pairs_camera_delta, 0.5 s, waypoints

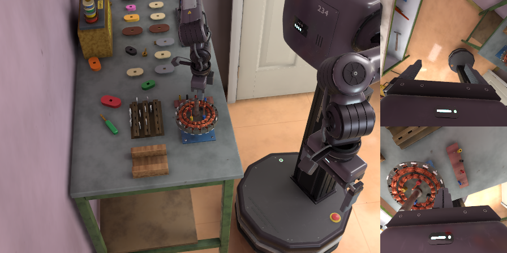R 38 -109 1619, 2 64 76, 20 -75 63, 1. L 279 120 938, 3 64 77, -53 -64 56, 110. Base. Camera 1269, -3 -65 -76

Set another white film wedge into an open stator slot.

R: position x=+1 y=+2 z=+1 rotation rx=-0.1 ry=+0.7 rz=+0.4 grip=+12 | L: position x=-1 y=+0 z=+0 rotation rx=-0.1 ry=+0.0 rz=+0.0 | base forward=-1 left=-1 turn_left=+0.0
